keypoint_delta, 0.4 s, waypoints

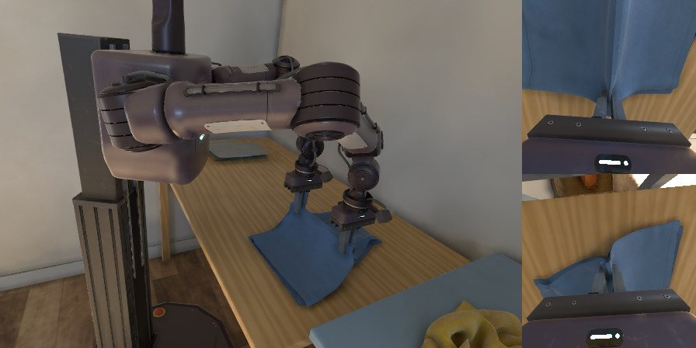R 259 451 632, -1 100 0, -89 0 -46, 10. L 162 450 817, 0 100 0, -89 0 -46, 7. Base. Camera 528, 4 39 92, 100 -9 0

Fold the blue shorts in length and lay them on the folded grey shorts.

R499460501497501495505501499 L500460500504500503496500499 B500500500
